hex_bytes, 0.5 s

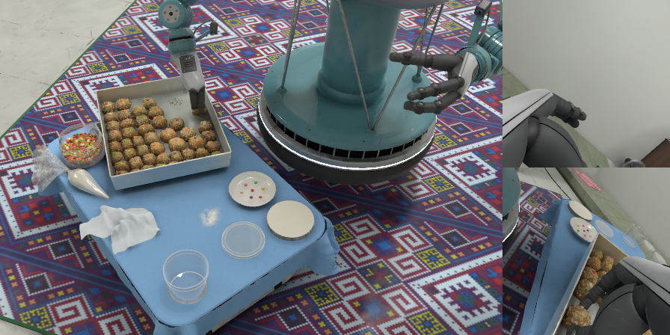R -115 802 982, 7 100 2, 21 1 -98, 12, tips 15 29 124, 16 68 125, 6 43 68. L 258 494 687, -100 -2 -3, -3 1 100, 96, tips 15 12 123, 21 -106 124, 4 -106 125. Camera 851, 1 72 70, 100 -2 0

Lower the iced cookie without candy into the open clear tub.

7F48A35B17DA7FE81AEBD800800800800800800800800800800800800800800800000800800800800800800800800800
